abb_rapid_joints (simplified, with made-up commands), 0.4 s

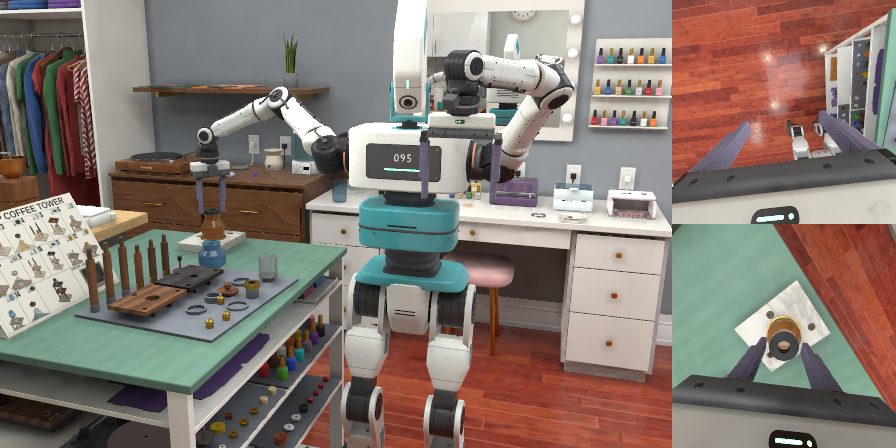R joints 52 139 -109 68 137 -65 49, -132 -738 136, -1 0 -100, -69 72 0, 64. L joints 139 25 -123 71 -47 97 -144, 497 195 375, 0 0 -100, 0 -100 0, 128. Torso joints 390. Base. Camera 1813 364 654, -92 -30 -25, -31 95 0
T_ROB_R: MoveAbsJ [52.2,139.3,-109.0,68.1,136.9,-65.1,49.0], v10, fine, tool0;
T_ROB_R: g_MoveTo 64.3;
T_ROB_L: MoveAbsJ [138.5,25.1,-123.2,71.5,-47.2,97.1,-143.9], v10, fine, tool0;
T_ROB_L: g_MoveTo 128.0;
Set_torso [390.4];
Set_base [0.0,0.0,0.0];

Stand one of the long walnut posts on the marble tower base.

T_ROB_R: MoveAbsJ [51.2,140.2,-107.4,67.9,137.1,-66.7,48.9], v40, fine, tool0;
Set_base [0.2,0.0,0.0];
